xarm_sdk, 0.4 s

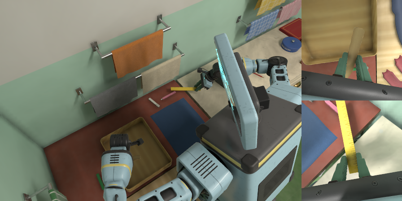R 503 -239 59, 32 40 -86, 77 -64 -1, 23. L 348 417 190, 0 -1 -100, -88 47 0, 21. Base. Camera -16 511 1220, 45 -32 -83, -61 -79 -3
right.set_servo_cartesian([502.7, -238.7, 59.4, -179.4, -31.1, 50.2])
right.set_gripper_position(176)
left.set_servo_cartesian([348.5, 417.2, 190.3, -179.9, -0.6, -118.0])
left.set_gripper_position(161)
base.move(0.0, 0.0, 0.0)

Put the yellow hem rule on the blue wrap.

right.set_servo_cartesian([502.7, -238.6, 59.4, -179.4, -31.1, 50.2])
right.set_gripper_position(105)
left.set_servo_cartesian([329.8, 426.1, 172.3, -180.1, -0.2, -100.2])
left.set_gripper_position(77)
